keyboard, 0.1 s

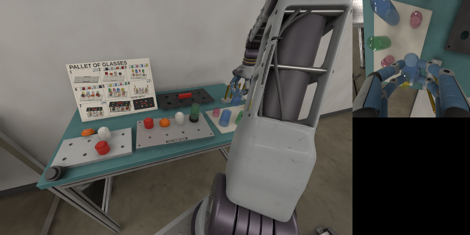R 345 341 633, 0 100 1, -49 0 87, 23, tips 19 -19 146, 18 19 146, -18 19 146, -18 -20 146. Base. Camera 467, 0 64 77, 100 0 0

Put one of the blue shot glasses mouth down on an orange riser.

> a22 r6 w5 q2 x15 middle 0 0 -1
